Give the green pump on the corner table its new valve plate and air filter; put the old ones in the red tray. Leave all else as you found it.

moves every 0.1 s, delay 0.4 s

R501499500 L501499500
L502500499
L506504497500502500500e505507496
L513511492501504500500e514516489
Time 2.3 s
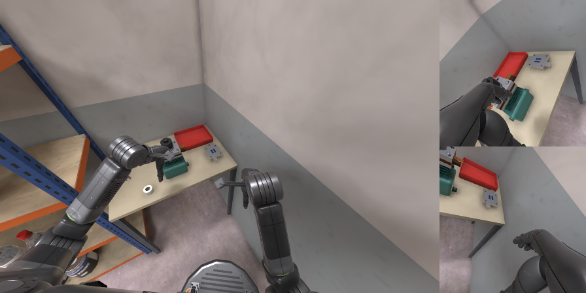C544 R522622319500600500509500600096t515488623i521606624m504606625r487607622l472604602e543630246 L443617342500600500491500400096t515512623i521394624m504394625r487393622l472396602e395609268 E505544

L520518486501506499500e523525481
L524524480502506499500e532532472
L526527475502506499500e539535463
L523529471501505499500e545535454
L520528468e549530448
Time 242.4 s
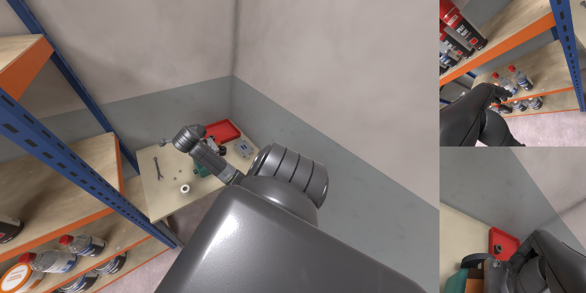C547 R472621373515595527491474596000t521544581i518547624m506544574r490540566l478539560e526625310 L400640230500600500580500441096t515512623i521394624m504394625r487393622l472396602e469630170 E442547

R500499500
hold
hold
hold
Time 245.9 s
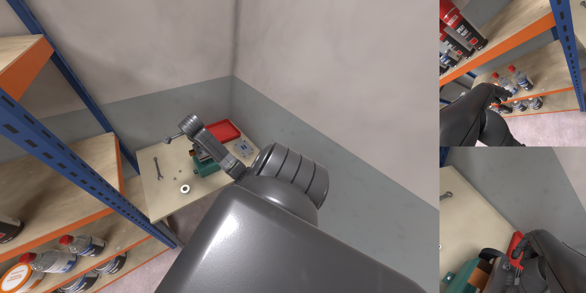C547 R468628375520598510456500590016t517525606i517567608m506544574r490540566l478539560e527622316 L400640230500600500580500441096t515512623i521394624m504394625r487393622l472396602e469630170 E442547

Ri500501500
hold
hold
R500505499t500501500
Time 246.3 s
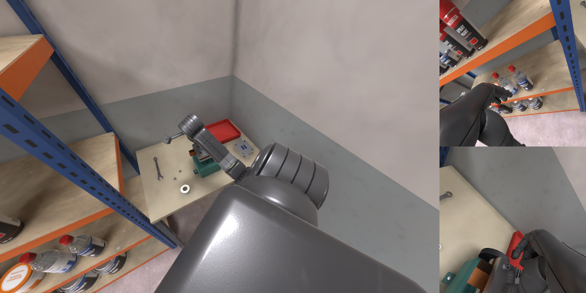C547 R468628375520598510456500590013t517527606i517566608m506543575r490540567l479539560e527622316 L400640230500600500580500441096t515512623i521394624m504394625r487393622l472396602e469630170 E442547

R500509499
R500511499
R499509500
hold
R499502500
hold
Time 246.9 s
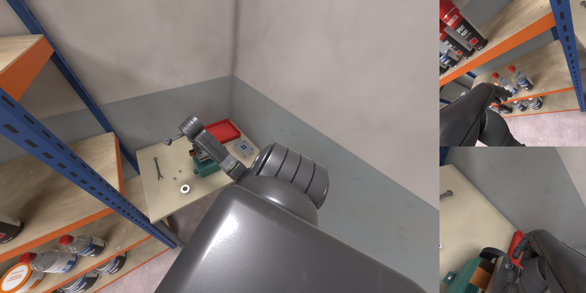C547 R468631375520598510456500590012t517528606i517566608m506543575r490540567l479539560e528623315 L400640230500600500580500441096t515512623i521394624m504394625r487393622l472396602e469630170 E442547

Rt500505500i500495500
hold
hold
Ri500495500
Rt500497500i500495500
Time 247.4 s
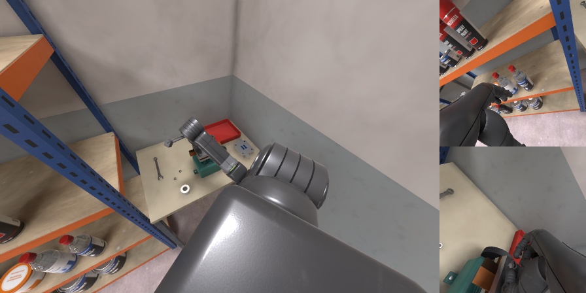C547 R468632375520598510456500590012t517528606i517566608m506543575r490540567l479539560e528623314 L400640230500600500580500441096t515512623i521394624m504394625r487393622l472396602e469630170 E442547

Ri500495500
Ri501495500
Ri501495500
Ri500497500
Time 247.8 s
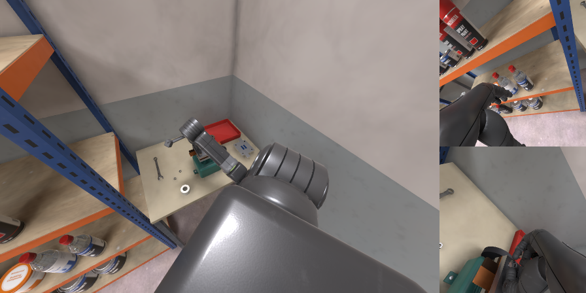C547 R468632375520598510456500590005t517532606i518560608m506543575r490540567l479539560e528623314 L400640230500600500580500441096t515512623i521394624m504394625r487393622l472396602e469630170 E442547

Rt500502499i500498498m500500499r500500499
Rt501505498i501497497m500500497r500500497l500500498
Rt501507498i501494496
R499498499500499499500t501506498m500500497r500500497l501500497
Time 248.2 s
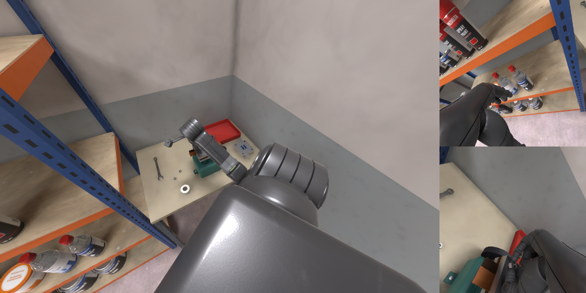C547 R468632375520598510456500590006t517529606i519556609m506543575r490540567l479539560e528623314 L400640230500600500580500441096t515512623i521394624m504394625r487393622l472396602e469630170 E442547

R499498499500497500500t500506498i501492497m500500497r500500497
R499497500500496500500m500500497r500500497l501500498
R499497500501495500500m500500497r500500497l500500498
R499497500501495500500i502492495m500500497r500500497l500500498
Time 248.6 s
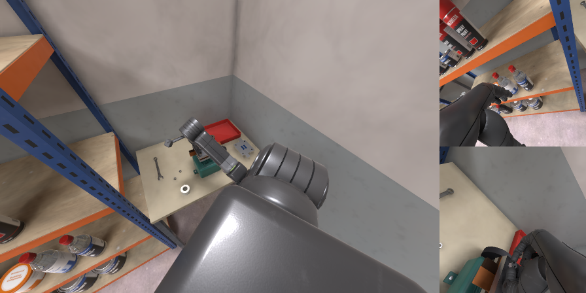C547 R468632375520598510456500590002t518532606i519555608m506543572r490540564l479540558e528623314 L400640230500600500580500441096t515512623i521394624m504394625r487393622l472396602e469630170 E442547

R499498500500496500500
R499497500m500500497r500501497l500501498
R499495500500499500500
R499492499t500504497m500500497l500501498
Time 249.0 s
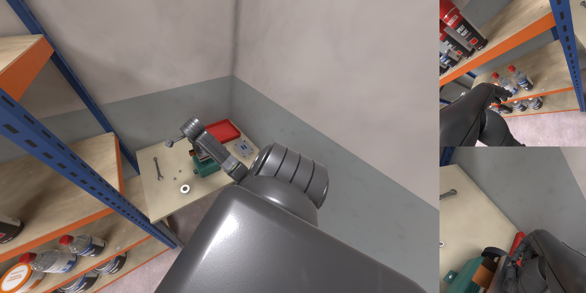C547 R468631375519597512450500587002t518533606i518556609m506544568r490540560l479540555e530622315 L400640230500600500580500441096t515512623i521394624m504394625r487393622l472396602e469630170 E442547

R499489499
R499490499m500501498r500501499l500501498
hold
R499497500
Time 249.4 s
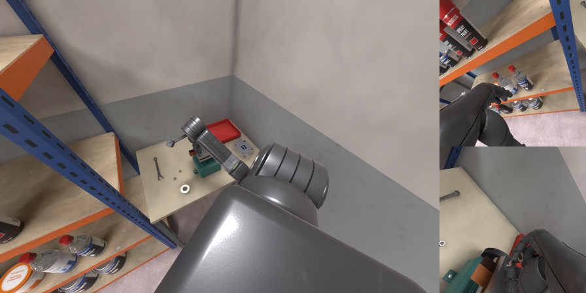C547 R468630375519597512449500586002t518533606i519556609m506544565r490541558l479541553e530622316 L400640230500600500580500441096t515512623i521394624m504394625r487393622l472396602e469630170 E442547

Rr499501499
hold
R498500500
R492500501
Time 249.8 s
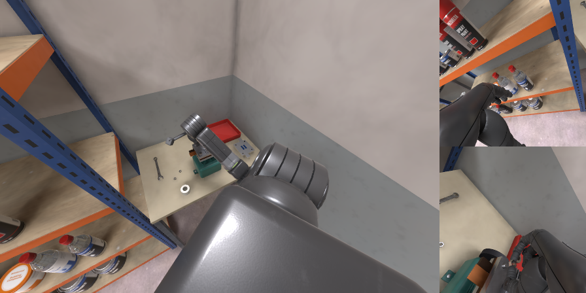C547 R468627375519597512449500586002t518534606i519556609m506545563r490542557l478542551e529622317 L400640230500600500580500441096t515512623i521394624m504394625r487393622l472396602e469630170 E442547

R484501502500502500500
R478506503500508500500
R474512504500516500500
R470519505500520499500
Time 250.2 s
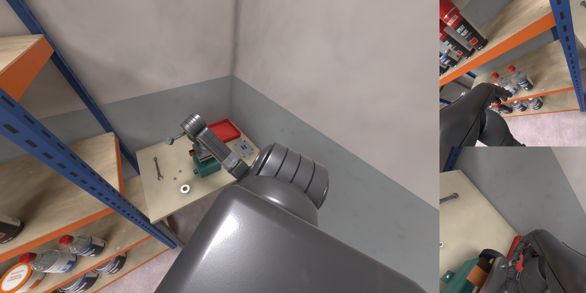C547 R467627376519597512449500586002t518534606i519556609m506545563r490542556l478542551e528621317 L400640230500600500580500441096t515512623i521394624m504394625r487393622l472396602e469630170 E442547

R466523505500521499500
R465526505500521500500
R465528505501522500500
R469531505501521500500
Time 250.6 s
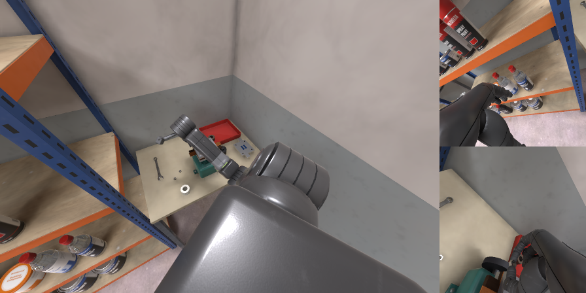C547 R458632377521597508464500593002t518534606i519556609m506545563r490542556l478542551e517621317 L400640230500600500580500441096t515512623i521394624m504394625r487393622l472396602e469630170 E442547

R473535504501518500500e469491498
R478544503500511500500e484492505
R484552503e494496504
R492556502e499499501
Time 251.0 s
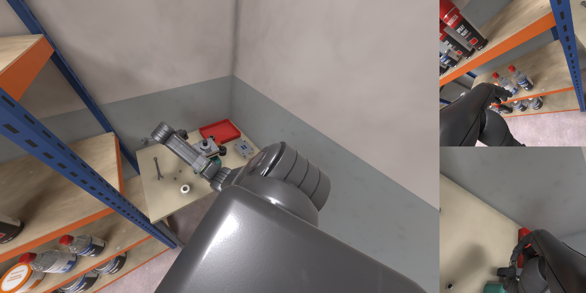C547 R444644379523597501495500600002t518534606i519556609m506545563r490542556l478542551e501619314 L400640230500600500580500441096t515512623i521394624m504394625r487393622l472396602e469630170 E442547

R497554500e502499502
R500542499e503499503
R501530500e502499502
R500518500
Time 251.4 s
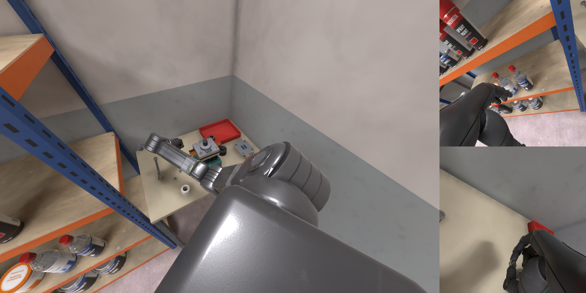C547 R439661380524597499502500600002t518534606i519556609m506545563r490542556l478542551e495617315 L400640230500600500580500441096t515512623i521394624m504394625r487393622l472396602e469630170 E442547

R500509500
R500503499
hold
hold
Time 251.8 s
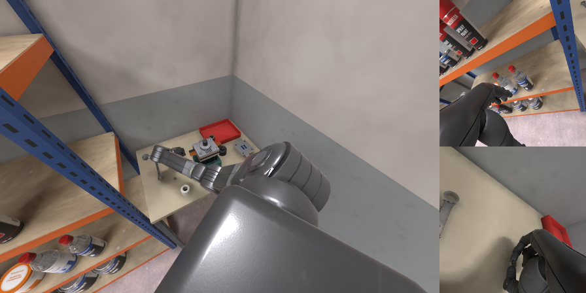C547 R439676380523597499502500600002t518534606i519556609m506545563r490542556l478542551e495616316 L400640230500600500580500441096t515512623i521394624m504394625r487393622l472396602e469630170 E442547

Rt500502499i500495497
Rt500499500i500499500
Ri500501500
Rt500498500i500502500
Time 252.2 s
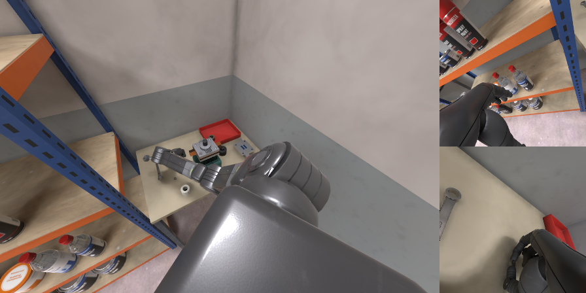C547 R439676380523597500502500600002t518534606i519556609m506545563r490542556l478542551e495616316 L400640230500600500580500441096t515512623i521394624m504394625r487393622l472396602e469630170 E442547

Rt500498500i500502500
Rt500497499i500503500
R500500500t499494500i499509500m500499504r500500503l500499503
Rt499496500i498509500m500498507r500499504
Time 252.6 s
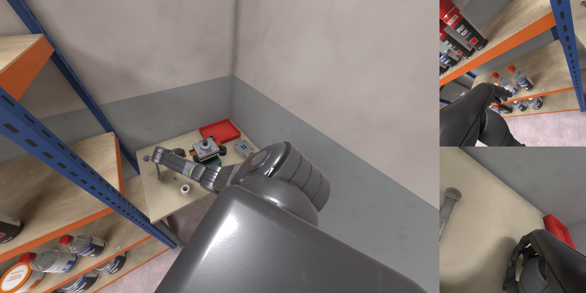C547 R439676380523597500502500600004t518532607i519557608m506545563r490542556l478542551e495616316 L400640230500600500580500441096t515512623i521394624m504394625r487393622l472396602e469630170 E442547

Rt500499501i498508500m500498507r501497504l501498506
Rt500503500m500500506r500499505l500499503
Rm500501505
Ri499501500r500500504l500500502
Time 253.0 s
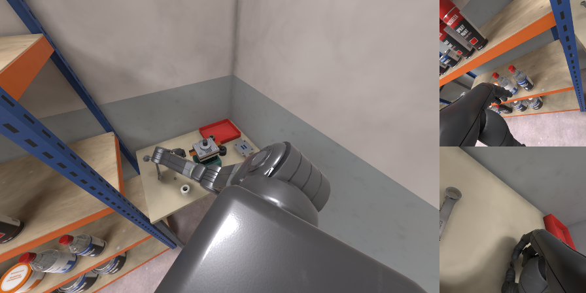C547 R439676380523597500502500600012t517527606i518564608m506543566r490542559l478541553e495616316 L400640230500600500580500441096t515512623i521394624m504394625r487393622l472396602e469630170 E442547

Ri499500500r500500502
Rr500500502
Ri499498500l501500502
Ri500498500r500500501
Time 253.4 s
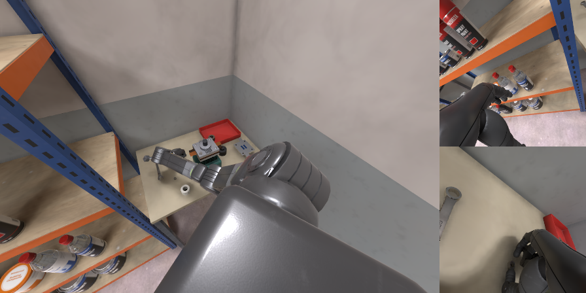C547 R439676380523597500502500600012t517529606i517568608m506543573r490541564l478540556e495616316 L400640230500600500580500441096t515512623i521394624m504394625r487393622l472396602e469630170 E442547

Ri500498500
Ri500498500
R501499500i500498500
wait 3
R498489500
R495477500
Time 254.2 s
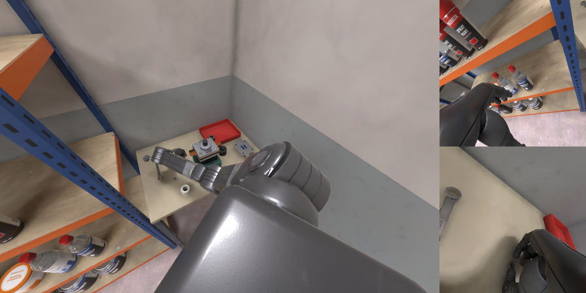C547 R439676380523597499501500600010t517530606i518565608m506544574r490540566l479540559e496617316 L400640230500600500580500441096t515512623i521394624m504394625r487393622l472396602e469630170 E442547

R489462502
R486454502
R488447501
R494446498500499500500t500498500i500502500
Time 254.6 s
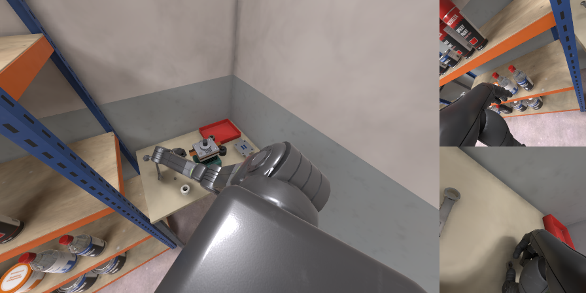C547 R438672380523597500502500600010t517530606i518565608m506544574r490540566l479540559e496616316 L400640230500600500580500441096t515512623i521394624m504394625r487393622l472396602e469630170 E442547

R506453494500495500500
R515462490500489500500t500498500
R523470487500484500500
R526475486500482500500
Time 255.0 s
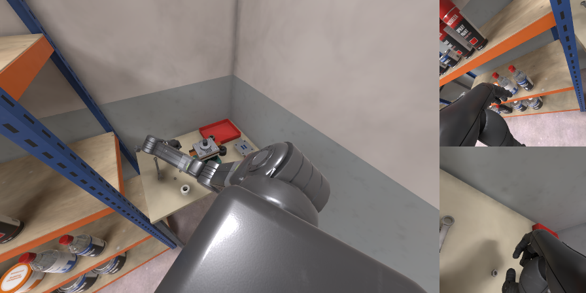C547 R434654381523597500501500600010t517529606i518565608m506544574r490540566l479540559e493614319 L400640230500600500580500441096t515512623i521394624m504394625r487393622l472396602e469630170 E442547

R532477485500481500500
R535478483500480500500e550506505
R538478482500480500500
R539478481499480500500
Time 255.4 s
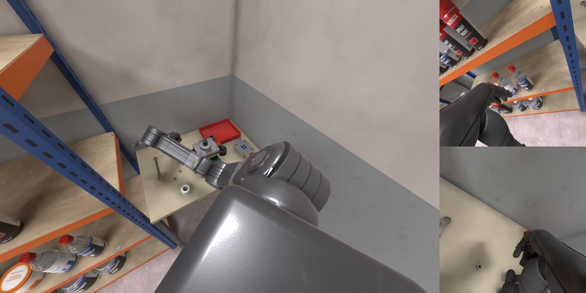C547 R441641376522597504483499599013t517528606i518566608m506544574r490540566l479540559e504617320 L400640230500600500580500441096t515512623i521394624m504394625r487393622l472396602e469630170 E442547

R538479482499480500500
R536480483499480499500
R532483484500480499500
R529486486500481500500
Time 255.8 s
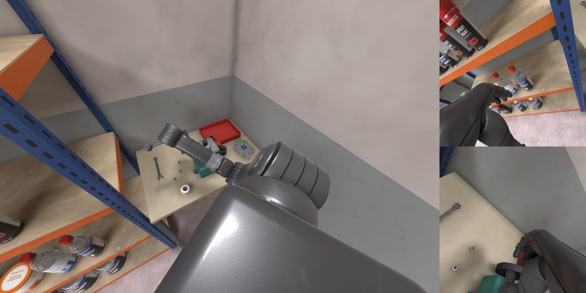C547 R455633370520597510458499591013t517528606i518566608m506544574r490540566l479540559e523619321 L400640230500600500580500441096t515512623i521394624m504394625r487393622l472396602e469630170 E442547

R529488486500485500500
R528491486500490500500
R518502490
R507512496
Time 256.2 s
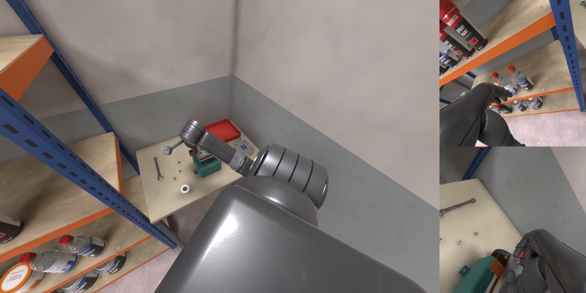C547 R470626363516597516433499574013t517528606i518566608m506544574r490540566l479540559e542617320 L400640230500600500580500441096t515512623i521394624m504394625r487393622l472396602e469630170 E442547

R500512500499500499500
hold
hold
hold
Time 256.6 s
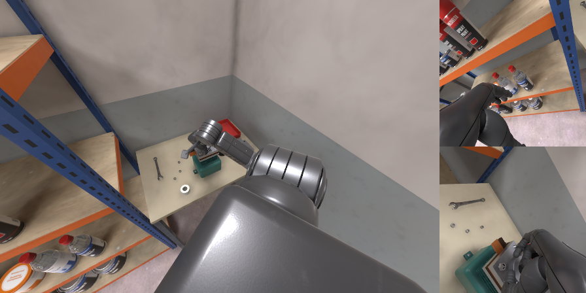C547 R476626360515597517428499570013t517528606i518566608m506544574r490540566l479540559e552616317 L400640230500600500580500441096t515512623i521394624m504394625r487393622l472396602e469630170 E442547

hold
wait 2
R497499500
hold
hold
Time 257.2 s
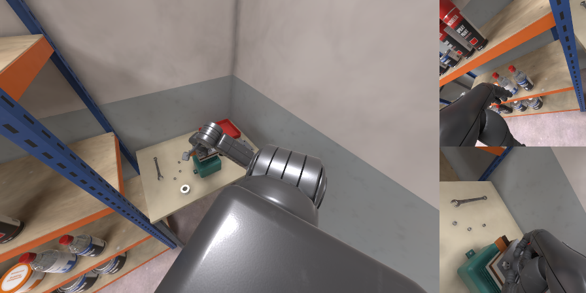C547 R476628361516597516428500570013t517528606i518566608m506544574r490540566l479540559e552616316 L400640230500600500580500441096t515512623i521394624m504394625r487393622l472396602e469630170 E442547

hold
R499501500500493500500
R498502500500485500500
R499503500500481500500
R499503499500480500500
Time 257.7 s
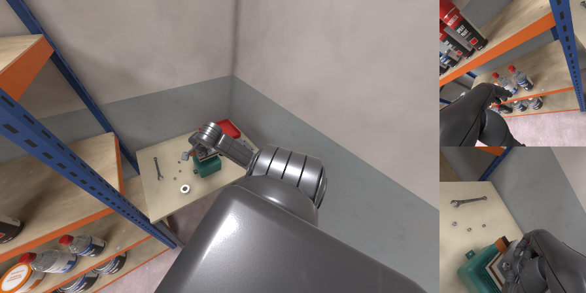C547 R476628361516597516428500570013t517528606i518566608m506544574r490540566l479540559e552616316 L400640230500600500580500441096t515512623i521394624m504394625r487393622l472396602e469630170 E442547

R499503500500480500500
R498503500500480500500
R498503500500481500500
R498503500500482500500
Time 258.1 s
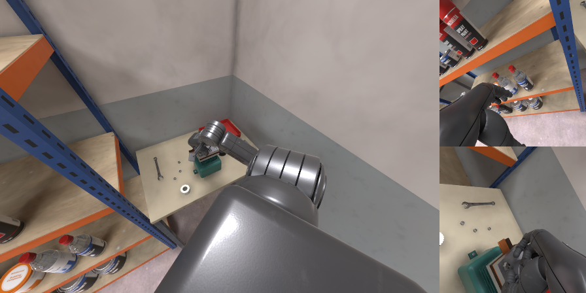C547 R475629361511597520413500549013t517528606i518566608m506544574r490540566l479540559e558613317 L400640230500600500580500441096t515512623i521394624m504394625r487393622l472396602e469630170 E442547

R498505500500487500500
R499507500500492500500
R499505499
hold
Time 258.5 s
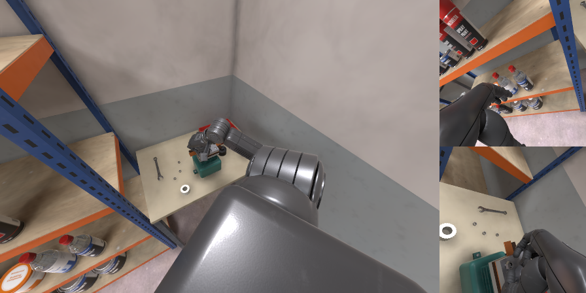C547 R475630361507597522404500529013t517528606i518566608m506544574r490540566l479540559e563608319 L400640230500600500580500441096t515512623i521394624m504394625r487393622l472396602e469630170 E442547

hold
R498500500t500503500i500497500
Rt500505500i500495500
hold
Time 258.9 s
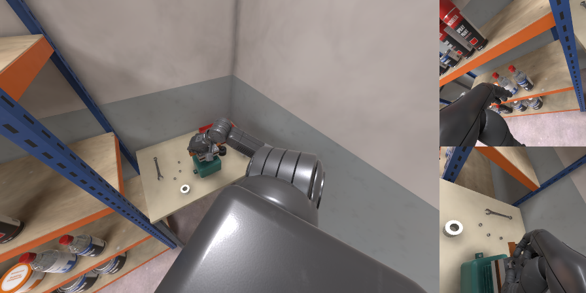C547 R475632361505597522402500522013t518528606i518566608m506544574r490540566l479540559e565607319 L400640230500600500580500441096t515512623i521394624m504394625r487393622l472396602e469630170 E442547

Ri501495500
Rt500497500i501495500
Ri501495500
Ri500495500
Ri500495500
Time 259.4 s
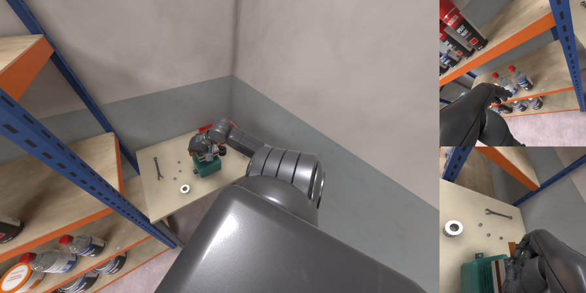C547 R475632361505597522402500522006t518531606i518562608m506544574r490540566l479540559e565607319 L400640230500600500580500441096t515512623i521394624m504394625r487393622l472396602e469630170 E442547

Ri500495500
Rt499501499i500499499
Rt500504499i501497498m500500499r500500499l500500499
Rt500507498i501495496m500500497r500500497l500500497
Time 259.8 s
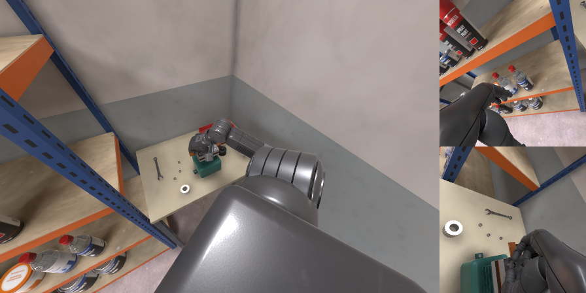C547 R475632361505597522402500522006t518528606i519555608m506544574r490540566l479540559e565607319 L400640230500600500580500441096t515512623i521394624m504394625r487393622l472396602e469630170 E442547

Ri501495497
R499499500500498500500m500500497r500500497
R498498500500496500500i501494497m500500497r500500497l501501498
R498497500500495500500m500500497l501501498
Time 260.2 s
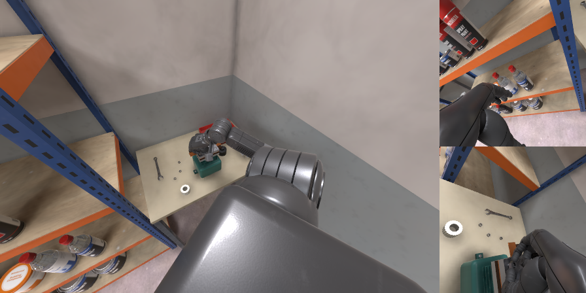C547 R475632361505597522402500522003t518531606i519555608m506544573r490540565l479540558e565607319 L400640230500600500580500441096t515512623i521394624m504394625r487393622l472396602e469630170 E442547

R498497500500495500500i501493497m500500497r500500497l501501498
R499497500500496500500m500500497l500500498
R498497500500497500500m500500497r500501497l500500498
R498496500500498500500i502492496m500500497l500500498
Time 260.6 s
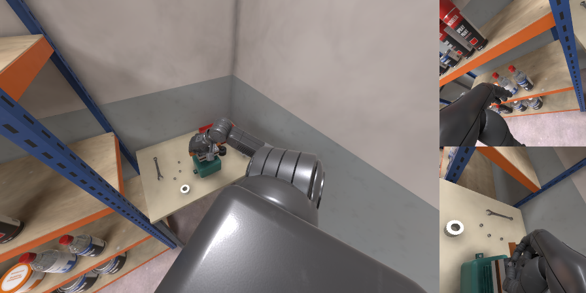C547 R475632361504597522402500518002t519533606i519556608m507544569r490540561l479540555e565606320 L400640230500600500580500441096t515512623i521394624m504394625r487393622l472396602e469630170 E442547

R498494500m500500497r500501498l500501498
R499491499
R499489499t499503498m500501499r500501499
R499492499m500501499
